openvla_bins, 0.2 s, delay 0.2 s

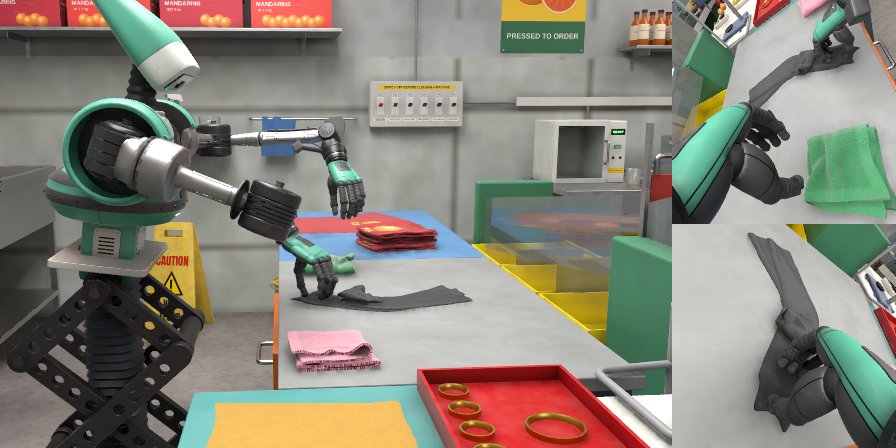R -47 155 1594, 3 99 14, 95 2 -32, 34, tips 15 22 124, 21 72 125, 4 72 125, -13 71 122, -28 74 109. L 11 -31 1852, 0 99 17, -41 -15 90, 47, tips 15 -16 124, 21 -78 125, 4 -78 126, -13 -78 122, -28 -80 109. Base. Camera 1240, 0 -99 -17

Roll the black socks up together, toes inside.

128 129 128 128 128 128 58 129 130 128 128 125 128 128 125 128 128 124 128 128 125 128 128 128 128 128 128 128 126 128 128 128 128 128 128 128 128 128 128 128 128 128 128 128 128 128 128
